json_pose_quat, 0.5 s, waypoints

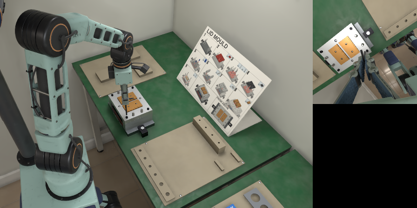R 290 268 179, 0 0 -100, -18 -98 0, 4. Base. Camera 115 -566 1059, 23 64 -73, 94 -33 1
{"arm": {"position": [0.290, 0.268, 0.179], "rotation": [0.002, 0.996, -0.089, 0.000], "gripper": 0.004}, "base": [0.000, 0.000, 0.000]}

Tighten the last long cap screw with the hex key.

{"arm": {"position": [0.288, 0.262, 0.179], "rotation": [-0.004, 0.999, -0.045, 0.000], "gripper": 0.000}}
